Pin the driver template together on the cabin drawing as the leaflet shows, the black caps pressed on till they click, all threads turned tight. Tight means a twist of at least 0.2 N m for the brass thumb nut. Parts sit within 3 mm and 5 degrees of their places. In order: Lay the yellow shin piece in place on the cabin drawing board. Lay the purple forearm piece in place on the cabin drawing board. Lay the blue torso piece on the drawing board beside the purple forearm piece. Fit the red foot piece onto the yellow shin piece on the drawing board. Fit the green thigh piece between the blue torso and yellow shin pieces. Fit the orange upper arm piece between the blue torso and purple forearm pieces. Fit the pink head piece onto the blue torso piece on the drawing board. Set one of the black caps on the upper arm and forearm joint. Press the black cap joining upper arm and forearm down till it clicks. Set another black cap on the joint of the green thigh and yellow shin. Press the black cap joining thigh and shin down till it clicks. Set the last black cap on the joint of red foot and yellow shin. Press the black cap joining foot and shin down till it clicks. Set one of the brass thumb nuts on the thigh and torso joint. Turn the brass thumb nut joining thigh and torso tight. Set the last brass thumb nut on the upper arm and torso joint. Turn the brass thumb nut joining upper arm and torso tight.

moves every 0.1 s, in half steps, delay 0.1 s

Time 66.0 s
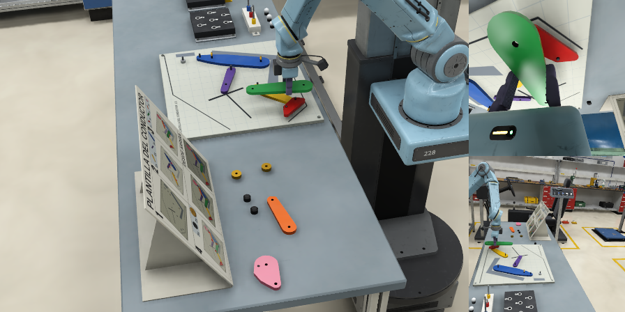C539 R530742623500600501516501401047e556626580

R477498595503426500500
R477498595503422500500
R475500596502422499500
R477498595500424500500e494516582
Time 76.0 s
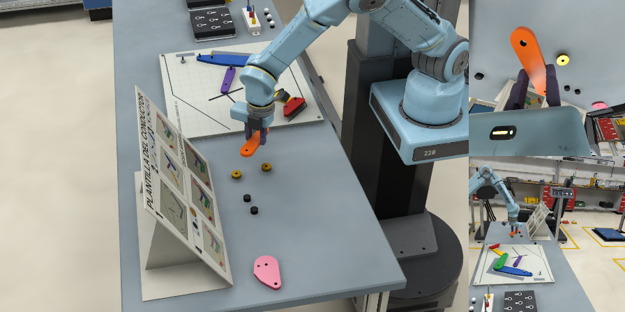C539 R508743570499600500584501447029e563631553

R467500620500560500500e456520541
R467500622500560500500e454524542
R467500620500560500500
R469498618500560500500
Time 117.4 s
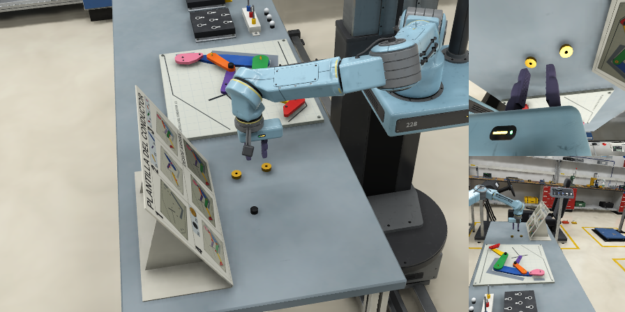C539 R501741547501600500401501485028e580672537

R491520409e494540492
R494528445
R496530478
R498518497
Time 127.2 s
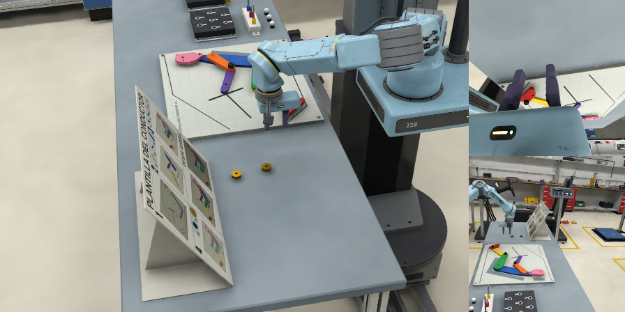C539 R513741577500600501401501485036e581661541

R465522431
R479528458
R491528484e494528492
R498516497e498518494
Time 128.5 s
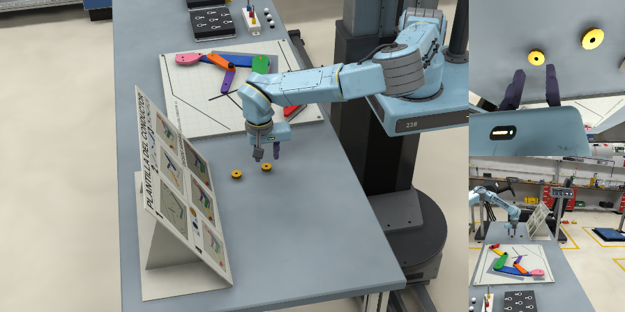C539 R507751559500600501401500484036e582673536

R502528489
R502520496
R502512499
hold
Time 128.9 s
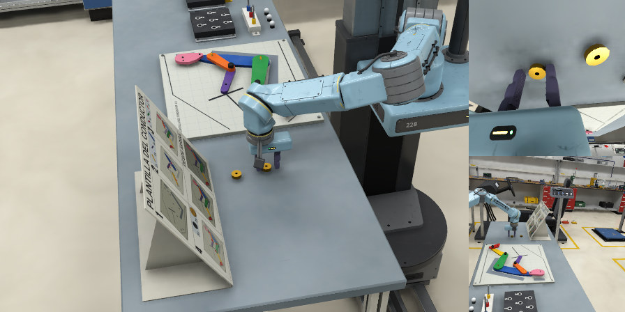C539 R508756557500600501401500485036e582678535

hold
R498500501497500500464
hold
R500500500500500500500
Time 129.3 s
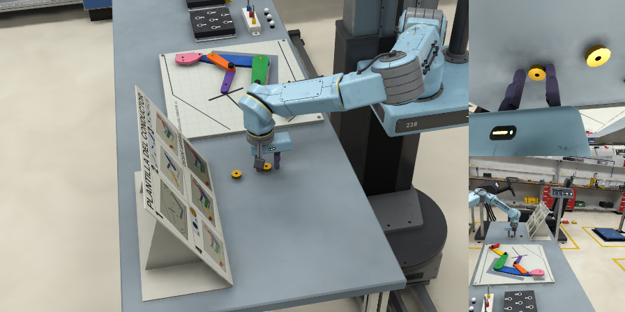C539 R507757557500600500401500484036e582678535

hold
R500500500
hold
hold
hold
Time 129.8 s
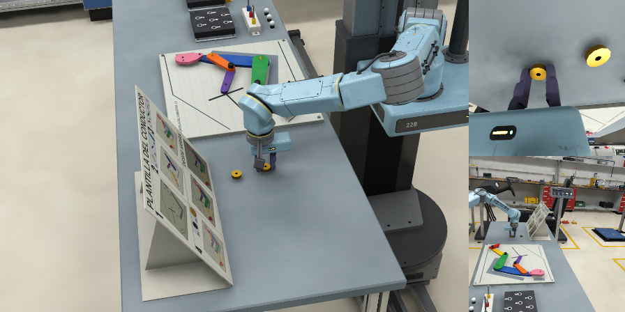C539 R507757557500600500401500484025e582678535

R500480500
R501456504500498500500
R501440522500490500500
R502438543500476500500e496442521
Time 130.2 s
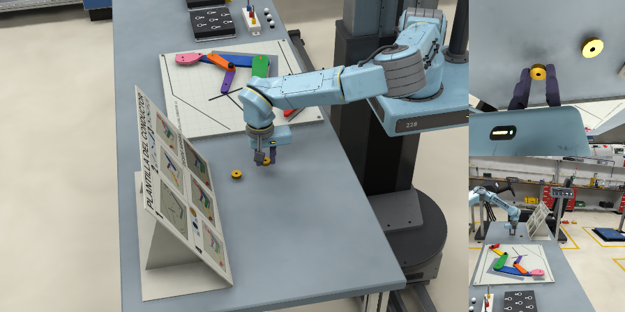C539 R508750558500600500402500483025e582674536

R503452578500458500500
R505472606501444502500
R506488621501436502500
R509498621502434499500
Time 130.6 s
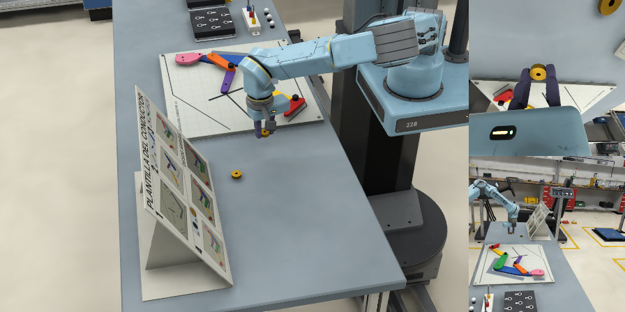C539 R509742576499600499413499451025e578659543

R508500624502432499500e443446570
R507500622503432500500e444452575
R507500622501432502500e443452583
R507500622501432502500
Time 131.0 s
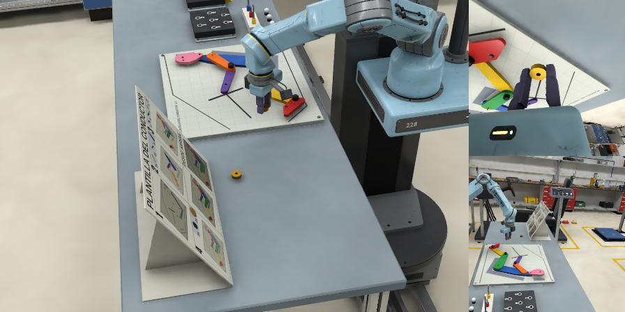C539 R510742600500600500443500418025e566647558

R507500625503432500500
R507498622503434500500
R508498624502432499500
R509498626500432500500
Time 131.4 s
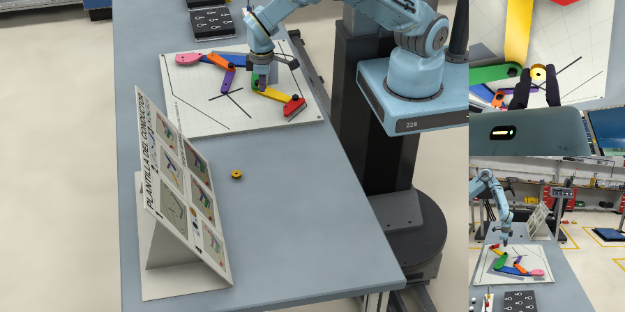C539 R513742630501600500497500400025e554637580

R508498624501432502500e467480612
R507498622503432500500
R507500622502432499500
R507500620502436499500
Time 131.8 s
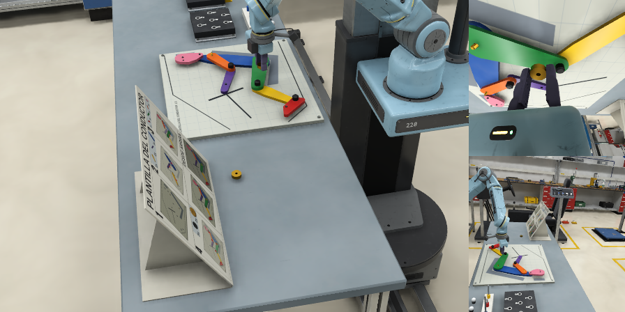C539 R514742657501600501547500412025e546632605

R507500605501444502500
R505504586501452502500
R505510556500468500500
R503512530500482500500
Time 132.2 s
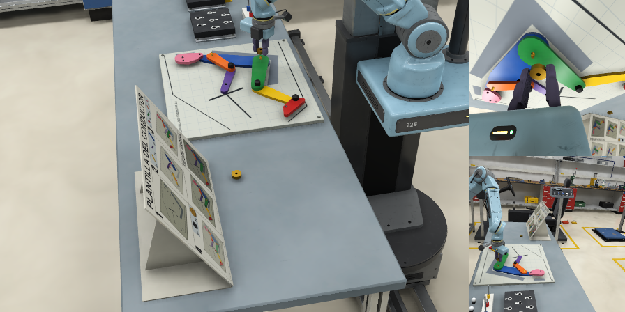C539 R516743678501600501577500437025e544631628

R501508512
R500502503
hold
hold
hold
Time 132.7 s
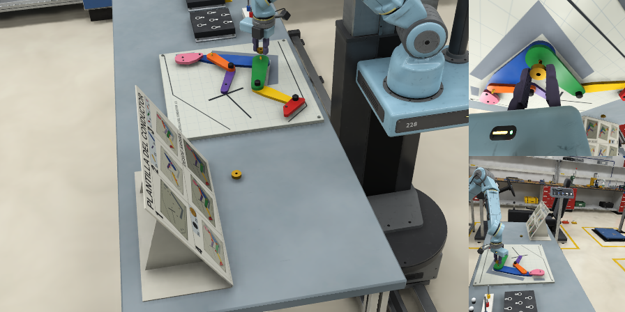C539 R516744680501600501580500441025e544632632

R499502498
R498506497499498498500
R499508498
R500508500
R502508499
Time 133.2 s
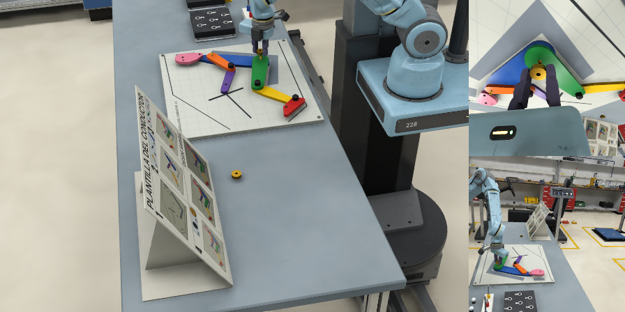C539 R516745680501600500581499441025e543633632

R502510499
R500510500
R498508501
R500508500
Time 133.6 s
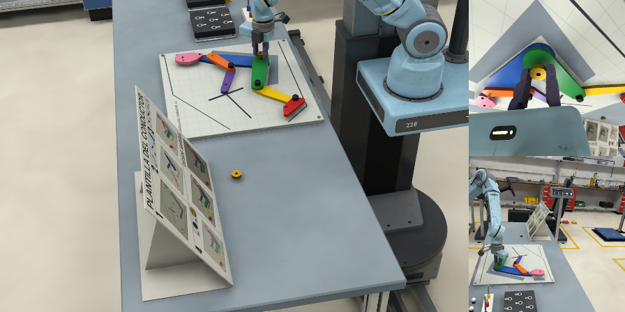C539 R516747680501600500581499441025e542634633

R500508500
R500506500
hold
hold
R498502497500534500500e488512477
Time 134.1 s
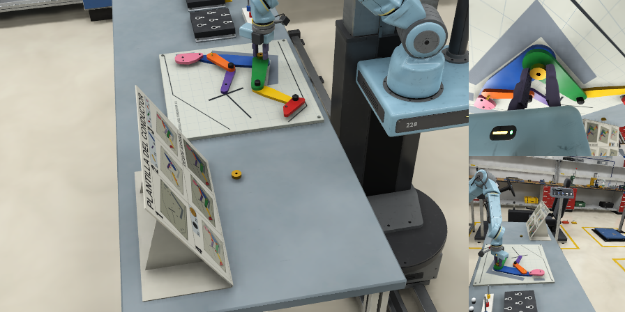C539 R516749680501600500581499441025e541635633

R494502495500568500500
R491502494500594500500
R489502496500610500500
R488502497499618498500e468548444
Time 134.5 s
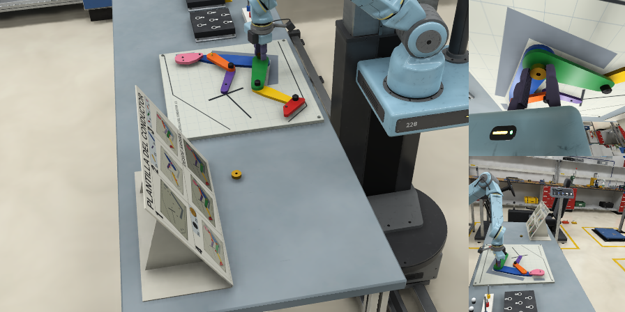C539 R515748679501600500539499408025e538638627

R487502500499622498500e467556442
R488502501502620499500
R490504503502618499500
R492504506499618498500
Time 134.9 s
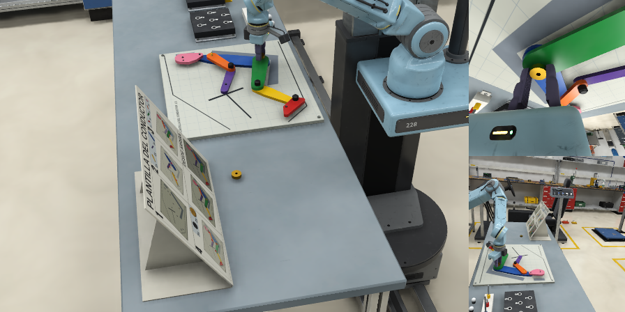C539 R512748679501600500453501412025e532649616

R493504508499620498500e473562470
R494504509500620500500e474566472
R497504510500620500500e478564477
R500504510499620498500e480562480
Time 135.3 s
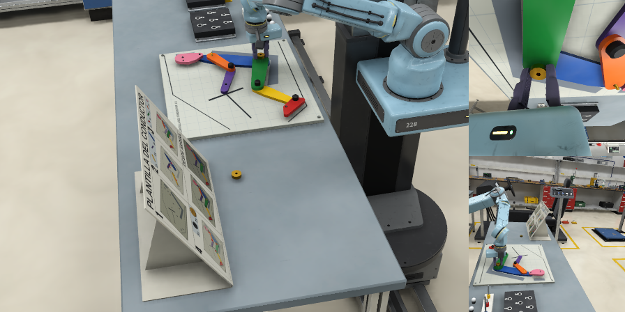C539 R510748681501600500402501482025e526661609

R503504510499620498500e481562484
R506504508500620500500e484562485
R508504507502618499500e488558487
R509504506500620497500e488564487
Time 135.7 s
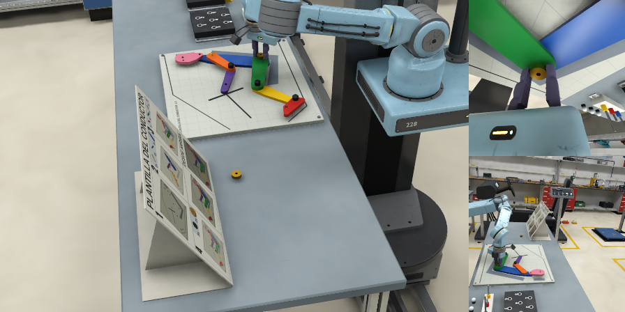C539 R511748684501600500424501565025e523673606

R510504503500618500500
R513504500500620500500
R513504498500620500500e494562489
R511504494500622500500e496566488
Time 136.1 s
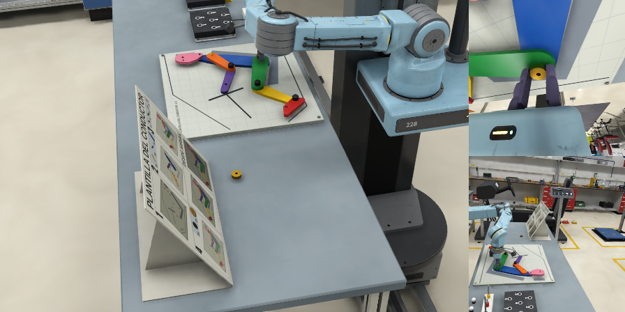C539 R513748685501600500503500600025e520686604

R511504492502620499500e498564491
R510504490502620499500e499566488
R507504490500616500500e501566492
R504504489500602500500
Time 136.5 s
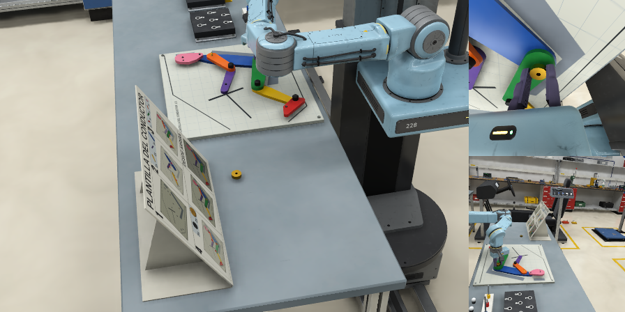C539 R516748684501600500573499568025e520699602

R503504490500582497500
R501504494500546497500
R500504497500518500500
hold
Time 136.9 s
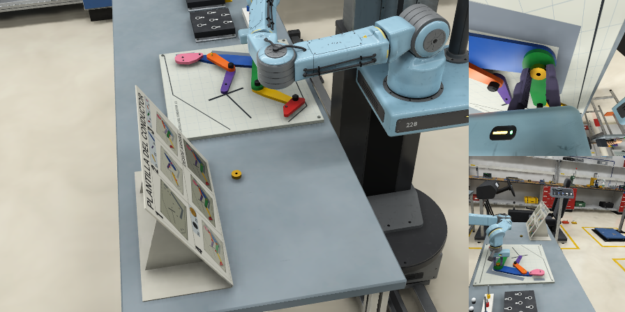C539 R516748682501600500599499516025e520707601

hold
R500500500
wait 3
R500500500500500500517
hold
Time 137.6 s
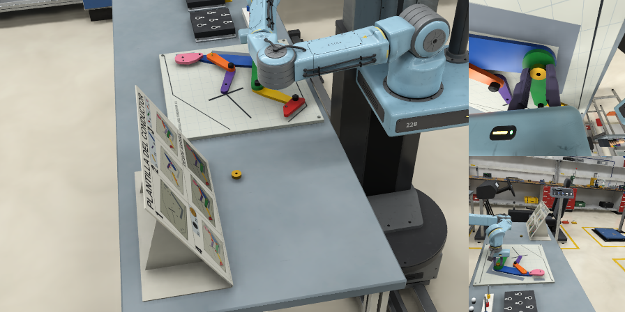C539 R516748682501600500599499515025e520707601

hold
hold
R501500502500488500500
R503498508500458500500
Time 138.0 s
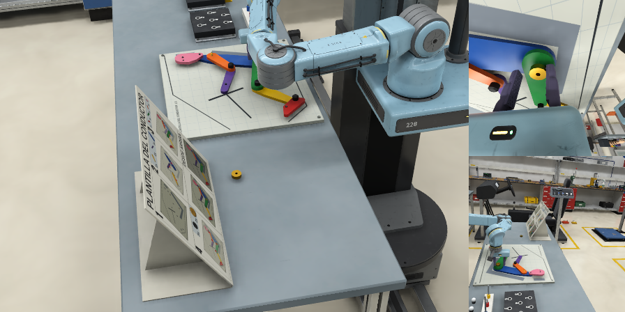C539 R516748682501600500599499516042e520707601

R504496512500426500500
R498496514500400500500
R492498516500388500500e498442514
R485500514498384501500e499444516
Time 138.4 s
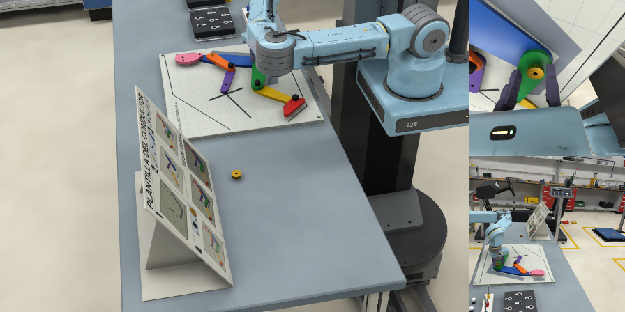C539 R516748685501600500572499569042e520699602

R482500509498382501500e501446514
R480500503500380500500e504442512
R480500500500384500500e506446508
R482500496498382501500e508448507
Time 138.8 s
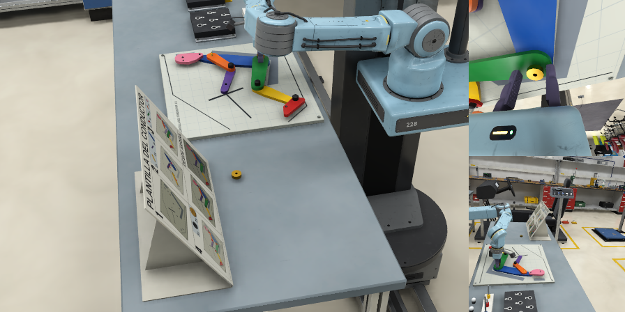C539 R513748686501600500492500600042e520686605

R483500490498380501500
R485500486500382500500
R488498484500384500500
R491500482500382500500e516444505
